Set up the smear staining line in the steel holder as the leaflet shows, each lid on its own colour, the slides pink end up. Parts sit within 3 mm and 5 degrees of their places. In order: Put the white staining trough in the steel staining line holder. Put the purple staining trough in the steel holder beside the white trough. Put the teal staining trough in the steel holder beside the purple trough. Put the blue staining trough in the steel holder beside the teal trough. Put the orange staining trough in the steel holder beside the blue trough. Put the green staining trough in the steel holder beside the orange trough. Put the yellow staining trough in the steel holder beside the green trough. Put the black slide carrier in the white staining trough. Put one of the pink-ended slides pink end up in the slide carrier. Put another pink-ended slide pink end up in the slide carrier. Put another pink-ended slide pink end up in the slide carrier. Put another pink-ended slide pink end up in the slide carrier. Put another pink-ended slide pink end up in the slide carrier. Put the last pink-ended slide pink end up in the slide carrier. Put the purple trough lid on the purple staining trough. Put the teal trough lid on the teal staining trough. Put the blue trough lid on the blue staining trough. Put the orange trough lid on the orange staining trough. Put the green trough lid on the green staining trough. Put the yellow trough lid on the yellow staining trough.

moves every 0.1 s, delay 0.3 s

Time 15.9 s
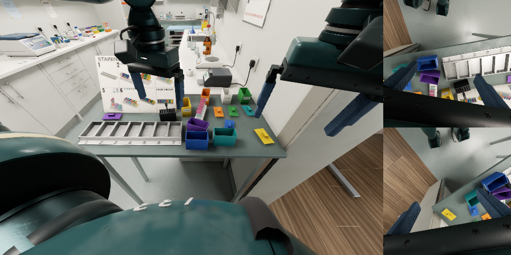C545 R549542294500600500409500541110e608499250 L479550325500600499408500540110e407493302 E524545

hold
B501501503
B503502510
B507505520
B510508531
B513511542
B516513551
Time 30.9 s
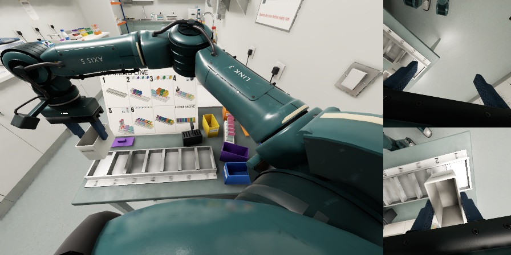C545 R424577314501600499400501494049e500519325 L407550261500600500418500443110e389493189 E466545

R497533502
R501526502
R501516501
R500507500
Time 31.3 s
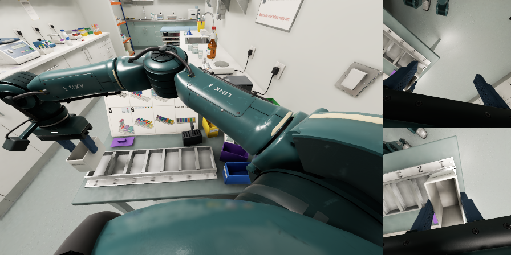C545 R414591312500600500400500493049e488527317 L407550261501600500418500443110e389493189 E466545

hold
hold
hold
R501499503
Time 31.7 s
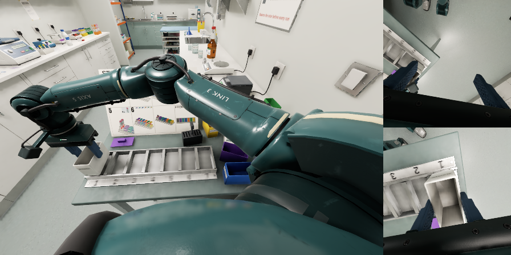C545 R414596312500600500400500494049e488531318 L407550261501600500418500443110e389493189 E466545

R501499505
R501499505
R501501503
R500505501
R500510501
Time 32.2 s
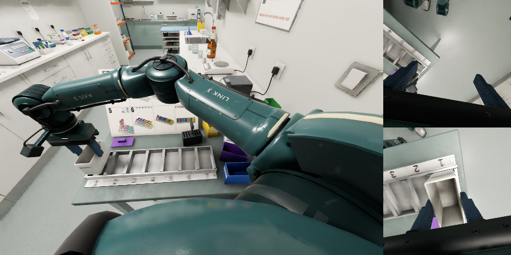C545 R415596313500600500400500493049e488531318 L407550261501600500418500443110e388493188 E466545

R500513500
R500513500
R500513500
R500511500
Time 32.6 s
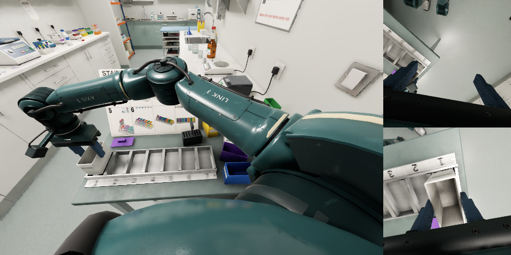C545 R415599314500600500400500493049e488532319 L407550261501600500418500443110e389493189 E466545

R500507500
hold
hold
hold
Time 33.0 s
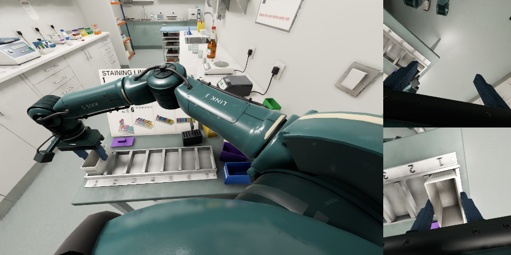C545 R415604314500600500400500493049e488535318 L407550261501600500418500443110e389493188 E466545

R500499500500500500540
R500499500500500500540
R500500500500500500538
hold
hold
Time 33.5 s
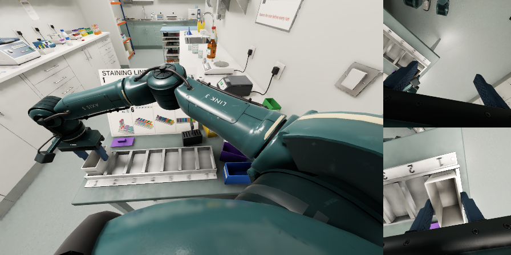C545 R415604314500600500400500493056e488535318 L407550261501600500418500443110e389493188 E466545

hold
hold
hold
R500492500
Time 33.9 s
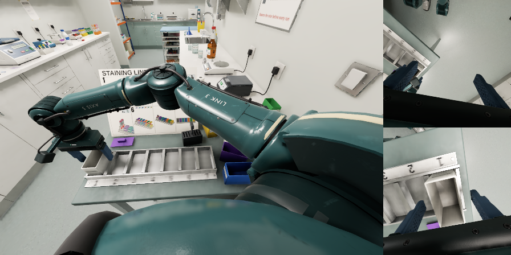C545 R415604314500600500400500493090e488535318 L407550261501600500418500443110e389493188 E466545

R500477500
R510469502500502500500
R527471506500504500500
R543478511500506500500
R552486513500507499500
